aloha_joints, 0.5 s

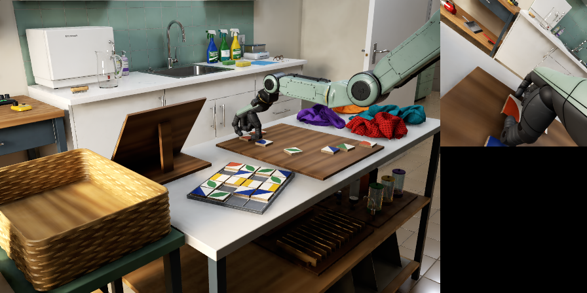R joints -13 40 53 -2 -56 3, 815 188 14, 0 0 -100, 98 19 0, 31, tips 21 22 130, 22 90 132, 8 53 89, -13 48 80. Torso joints 673. Base. Camera -402 1028 488, 82 -48 -32, -51 -86 -2
[-0.234, 0.705, 0.919, -0.038, -0.977, 0.056, 0.27, 0.021, 0.022, 0.130, 0.022, 0.090, 0.132, 0.008, 0.053, 0.089, -0.013, 0.048, 0.080, 0.673, 0.000, 0.000, 0.000]

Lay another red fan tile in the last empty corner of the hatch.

[-0.234, 0.705, 0.919, -0.038, -0.978, 0.056, 0.22, 0.022, 0.025, 0.129, 0.022, 0.084, 0.130, 0.008, 0.052, 0.089, -0.013, 0.048, 0.079, 0.673, 0.000, 0.000, 0.000]
